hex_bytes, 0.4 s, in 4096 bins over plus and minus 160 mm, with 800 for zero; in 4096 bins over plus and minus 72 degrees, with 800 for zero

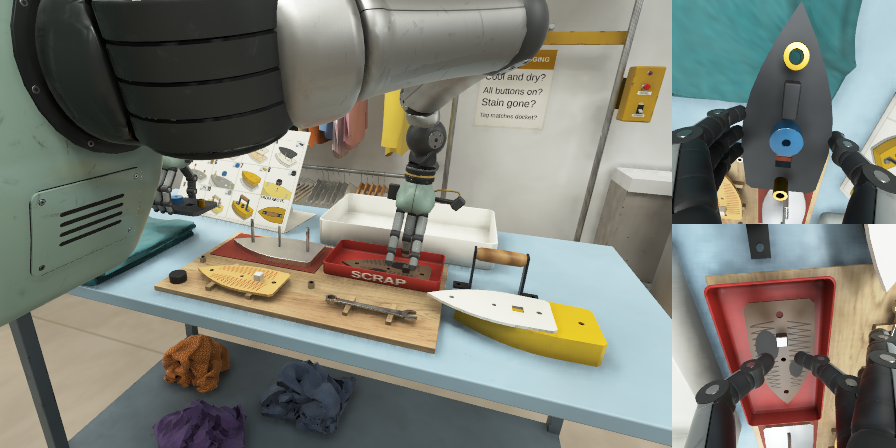R 162 338 767, -7 100 -2, -31 -4 -95, 21, tips 0 -20 144, 23 91 139, 0 19 146, -23 88 141. L -388 301 937, 1 100 -4, 32 4 95, 89, tips 0 56 145, 23 -46 146, 0 -50 146, -23 -52 147. Base. Camera 417, 1 35 94, 100 -3 0

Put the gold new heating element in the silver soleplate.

4F89B96BA802812800CA18008008008008387CF80080E80380085B7AF80080080080080080069A800800800800800800800800800800800800800800800
